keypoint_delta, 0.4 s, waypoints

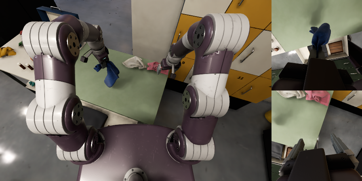R 193 603 490, 0 96 26, 99 -4 13, 94. L -192 548 487, -5 99 9, 63 11 -77, 9. Base. Head 0 60. Camera 1063, 0 87 50, 100 0 0

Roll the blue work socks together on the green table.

R500500500499500500499500500 L454497508491500508497499502 B500500500
